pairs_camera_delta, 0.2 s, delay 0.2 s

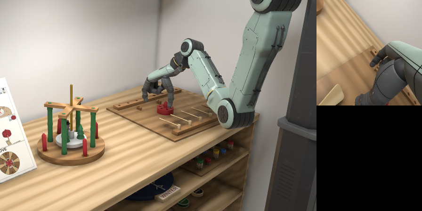R -2 -18 1787, -4 91 41, -90 -21 38, 58, tips 19 4 148, 20 108 150, 8 53 90, -13 49 79. Base. Camera 726, 7 -93 -36

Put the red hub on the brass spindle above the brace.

position x=+32 y=-16 z=+85 rotation rx=-3.1 ry=+22.3 rz=+9.8 thumb thumb_x=+0 thumb_y=-1 thumb_z=+0 index index_x=+0 index_y=+0 index_z=+0 middle middle_x=+0 middle_y=+0 middle_z=-1 ring ring_x=+0 ring_y=+0 ring_z=-1 | base forward=+0 left=+0 turn_left=+0.0
